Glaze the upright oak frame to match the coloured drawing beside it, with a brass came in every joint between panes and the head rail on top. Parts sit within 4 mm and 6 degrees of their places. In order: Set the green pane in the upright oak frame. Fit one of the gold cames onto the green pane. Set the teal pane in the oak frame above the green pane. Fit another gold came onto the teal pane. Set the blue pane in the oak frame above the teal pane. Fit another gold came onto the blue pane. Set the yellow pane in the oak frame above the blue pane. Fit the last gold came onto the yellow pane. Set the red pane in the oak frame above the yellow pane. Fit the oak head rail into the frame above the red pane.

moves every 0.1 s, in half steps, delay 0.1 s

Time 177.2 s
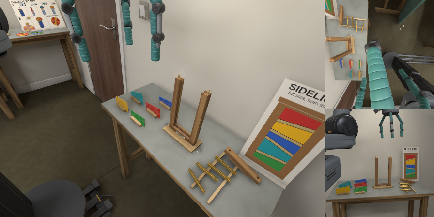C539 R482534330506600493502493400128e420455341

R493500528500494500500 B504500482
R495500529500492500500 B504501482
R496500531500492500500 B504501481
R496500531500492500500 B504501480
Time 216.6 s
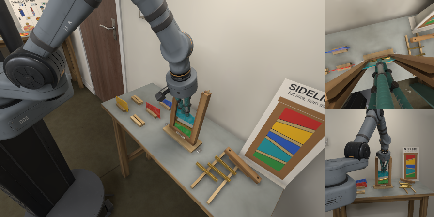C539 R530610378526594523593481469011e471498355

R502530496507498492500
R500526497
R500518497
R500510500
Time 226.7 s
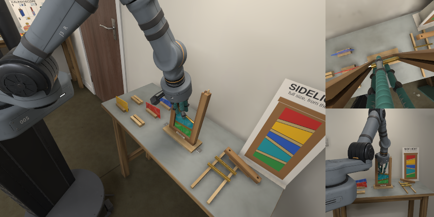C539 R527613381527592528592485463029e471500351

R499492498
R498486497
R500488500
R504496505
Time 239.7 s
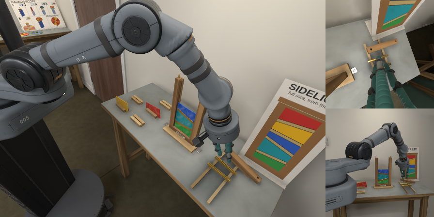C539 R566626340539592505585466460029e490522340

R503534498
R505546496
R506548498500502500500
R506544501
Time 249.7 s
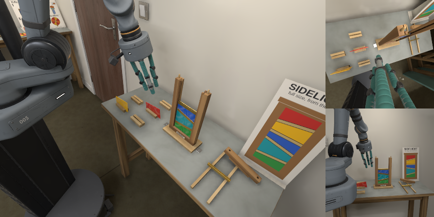C539 R491590391531595506591473469038e426481375

R425540597509498516500
R426554591504498522500
R424566585493498528500
R427572576486500531503
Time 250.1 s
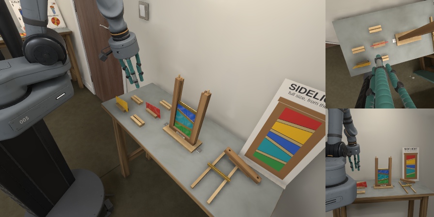C539 R474598412519597512594485468038e426482385

R431574562484500525500
R441568547488500517500
R454552532494500509500
R472532519
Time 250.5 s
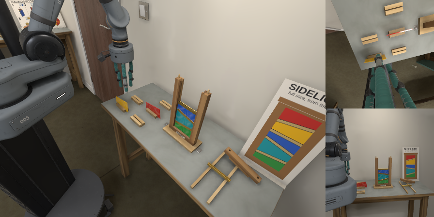C539 R460614425501600500595499469041e435490405

R486514508
hold
hold
hold
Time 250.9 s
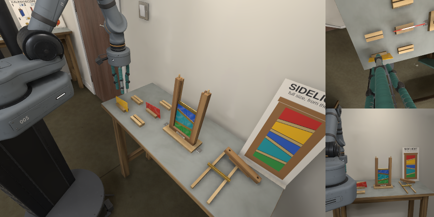C539 R456618428500600500595500469041e435492409

R494522492500498500500
R488544484498496501500
R488550484
R492548486500498500500
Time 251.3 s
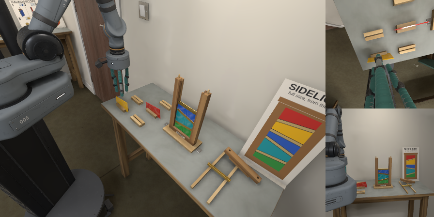C539 R454623426500600499596500471041e438494412

R493544490
R498536497500500500466
R500520500
R500508500
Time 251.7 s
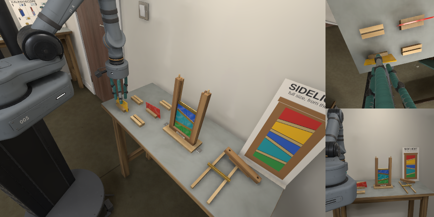C539 R453632424499600499596501471041e444501416

hold
hold
hold
hold
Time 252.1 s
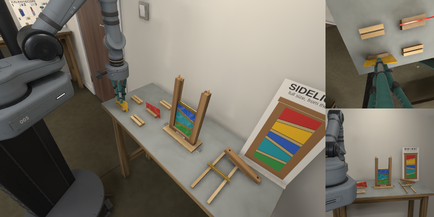C539 R453633424499600499596500471012e445502417

hold
R502484499
R506464495
R519448488
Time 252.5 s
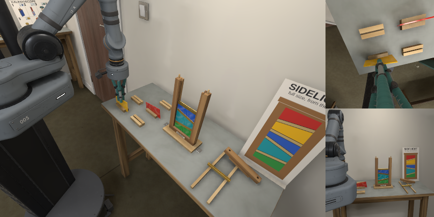C539 R453632424499600499596500471008e444501416

R533436477
R550422467
R561414459
R567412452
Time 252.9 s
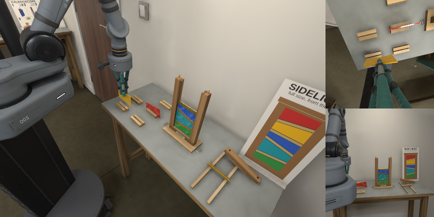C539 R460618420500600499596500471008e440491404

R569414448
R572418446e493484445
R575422443500500500500
R577424442
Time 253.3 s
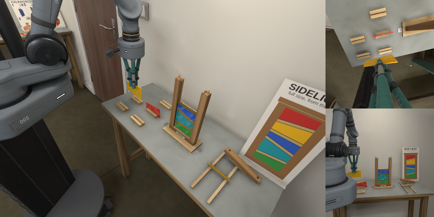C539 R475599409499600500596501471008e437485389

R578426441
R581430441
R583432440
R585434440499500498500
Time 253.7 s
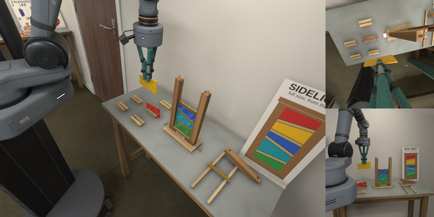C539 R492583396499600500596501471008e441485379

R587436442
R591440444
R593446447
R590460457
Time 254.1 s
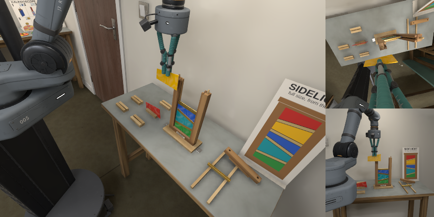C539 R510568384500600500596500471008e454488372

R586470468
R571484484
R553498497
R531502501
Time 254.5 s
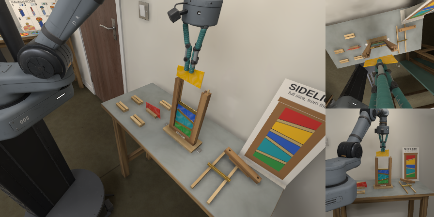C539 R528561377499600500596501471008e472499367

hold
hold
hold
R500512503502500499500
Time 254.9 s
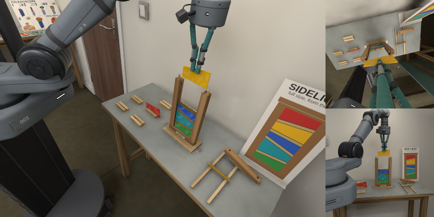C539 R532561377500600500596500471008e476504367

R499524506
R500528503
R501528502
R500540500
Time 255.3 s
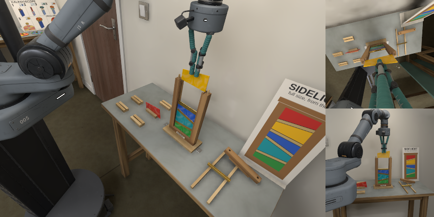C539 R532565378500600500596500471008e474502368

R500554500
R500560500
R500560500
R500560500e503506510
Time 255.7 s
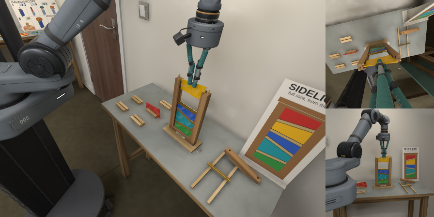C539 R532577378500600500596500471008e474501368

R500556500e504508512
R500544500
R500530500
R502520499
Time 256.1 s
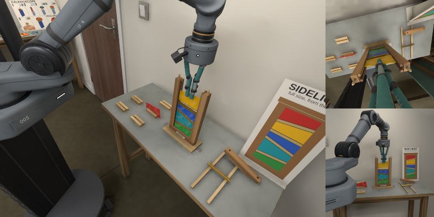C539 R531589378500600500596500471008e474503370

R500516500
hold
hold
hold
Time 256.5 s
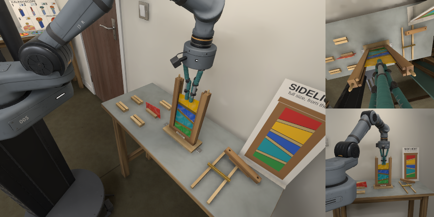C539 R531591378501600500596500471008e475503370

R500506500500500503518
R500504500
R500504500500500500500
hold
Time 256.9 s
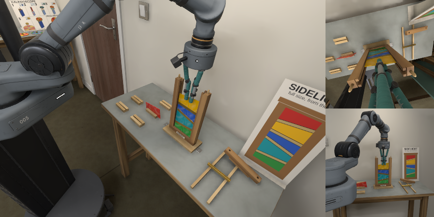C539 R531592378499600500596501471014e475504370

hold
R500498500
R502492499
R500482500
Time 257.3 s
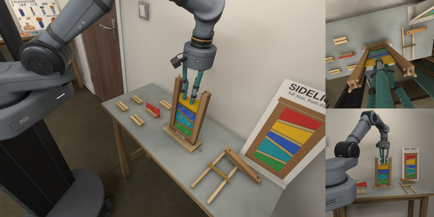C539 R531592378500600500596500471026e475503370

R500478500
R500482500
R500490500
hold
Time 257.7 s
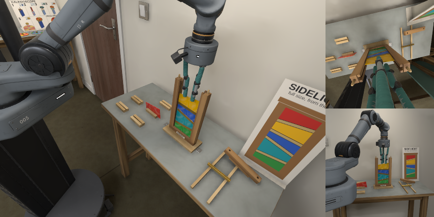C539 R532588378500600500596500471026e474502370

hold
hold
R488496484
R478492464500500497500
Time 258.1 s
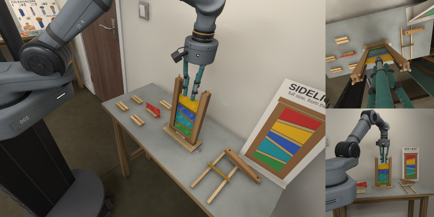C539 R531587378500600500596500471026e474502370

R476492435500502487500
R484500412499502478503
R503512398497500470500
R525526393495502464507
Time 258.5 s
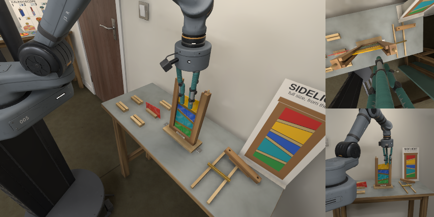C539 R527587362512599500595488470028e465494363

R542542400493502468500
R555554411492502476503
R565566431496502488500
R570574447
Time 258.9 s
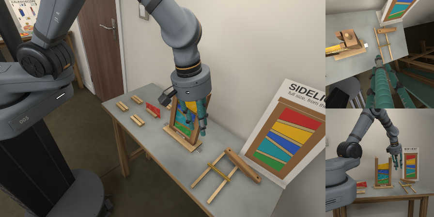C539 R537597341533594496590468470035e463493354

R573584464504500499500
R573588477508500501500
R566584485
R557576489504498499500
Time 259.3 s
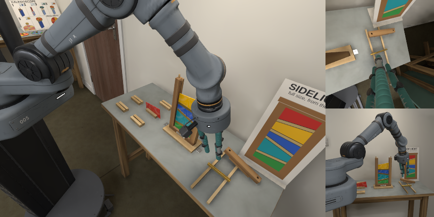C539 R552615334531595499590470468035e480508344

R541556491
R529536488
R515518494
hold
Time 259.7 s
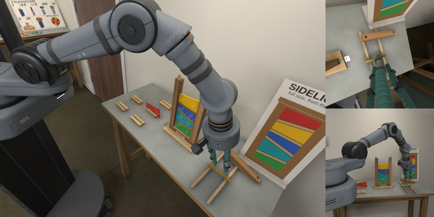C539 R560626331531595501590471469035e489522340

hold
hold
R502524499
R503546498
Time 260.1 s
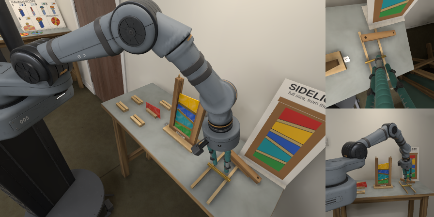C539 R560627331532595501590470469035e489523340

R503556498500498500500
R506550498
R507542500
R510534500500500500474
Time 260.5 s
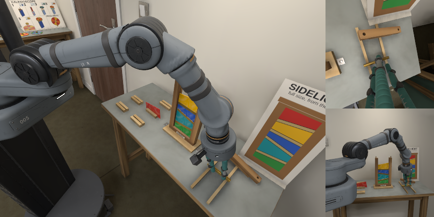C539 R561638331531595501591471469035e492530338

R508522501
hold
R500502500
hold
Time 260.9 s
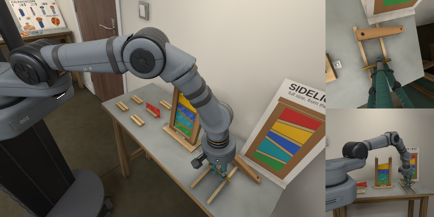C539 R563642331531595501591471469019e494536338

hold
R500500500
hold
hold
R498482501e494490509
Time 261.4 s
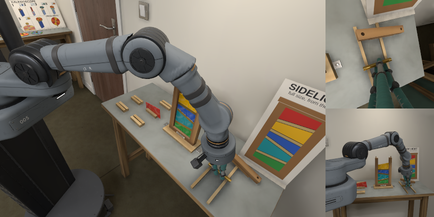C539 R563642331531595501591471469014e494535338

R494464505
R482446516500502497500
R471432527500504493500
R458418537498508487500
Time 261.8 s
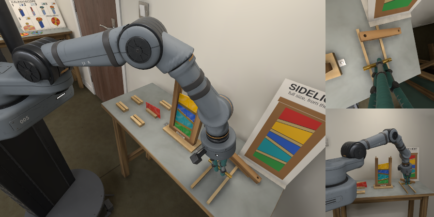C539 R561635332533594501590469469014e491529341

R447410545498512484500
R437408550502514486500
R432412549506514491500
R429416549509514496500
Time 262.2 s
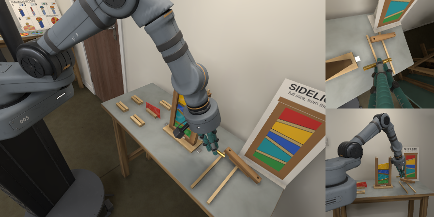C539 R550616342544590498583458462014e478506350

R428420554513514500500
R426426561511514502500
R427430563507514500500
R436438568505512496500
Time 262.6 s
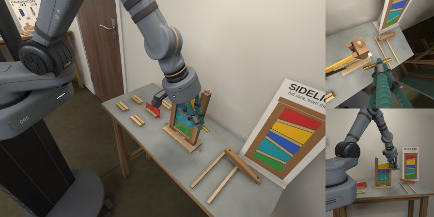C539 R534598354547588500577459450014e459490359

R451450567501510494500
R472470559
R488486544
R500496523
